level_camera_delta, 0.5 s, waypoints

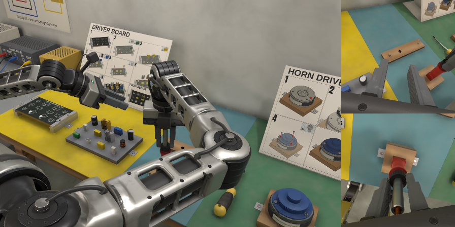R -11 542 678, 0 100 0, 100 0 -7, 25. L -139 475 780, 78 56 27, 33 0 -95, 31. Base. Camera 691, 0 55 84, 100 -1 0

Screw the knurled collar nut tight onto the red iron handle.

R500500500500627500492 B500500500
